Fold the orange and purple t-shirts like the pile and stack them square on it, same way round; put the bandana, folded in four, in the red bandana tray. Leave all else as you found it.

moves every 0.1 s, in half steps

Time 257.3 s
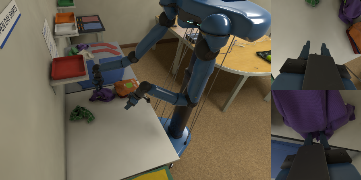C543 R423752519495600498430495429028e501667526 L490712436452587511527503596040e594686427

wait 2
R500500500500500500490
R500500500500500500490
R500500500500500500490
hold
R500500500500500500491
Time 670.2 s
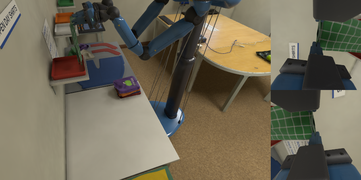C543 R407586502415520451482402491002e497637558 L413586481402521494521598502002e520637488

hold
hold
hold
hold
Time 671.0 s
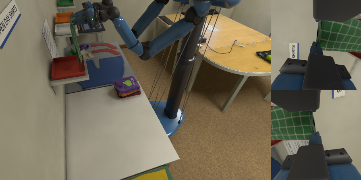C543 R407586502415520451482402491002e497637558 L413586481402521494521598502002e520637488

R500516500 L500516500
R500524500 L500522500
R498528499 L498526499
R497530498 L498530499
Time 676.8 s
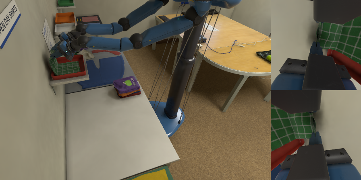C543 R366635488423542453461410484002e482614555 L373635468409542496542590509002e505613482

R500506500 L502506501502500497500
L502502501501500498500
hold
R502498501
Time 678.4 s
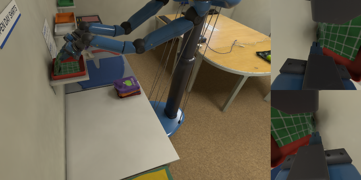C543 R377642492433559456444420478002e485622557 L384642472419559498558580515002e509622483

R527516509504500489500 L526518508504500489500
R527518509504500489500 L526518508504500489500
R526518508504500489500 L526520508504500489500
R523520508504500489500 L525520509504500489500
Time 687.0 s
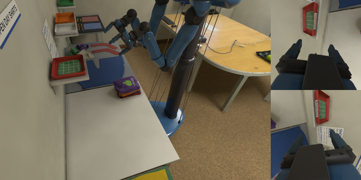C543 R454630531428557461450418472094e530663579 L468630487419557488556582508094e559663494

hold
hold
hold
hold
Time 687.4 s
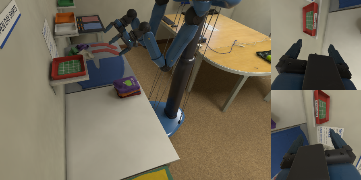C543 R453630531428557461450418472094e530663579 L468630487419557488557582508094e559663494

hold
hold
hold
hold
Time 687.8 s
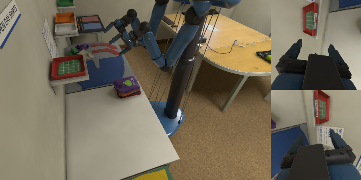C543 R454630531428557461450418472094e530663579 L468630487419557488556582508094e559663494

done
